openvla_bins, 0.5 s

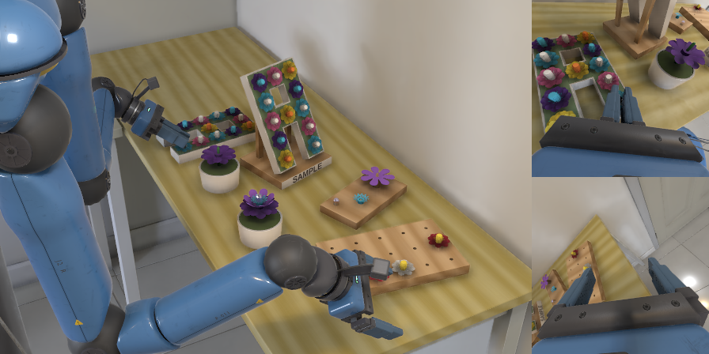R 193 200 1124, 71 36 61, 5 83 -56, 94. L -203 -92 1718, 84 48 27, -6 56 -83, 10. Base. Camera 922, -2 -83 -55

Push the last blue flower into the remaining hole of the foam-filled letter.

128 128 128 128 128 128 255 128 125 126 129 128 127 23 128 128 128
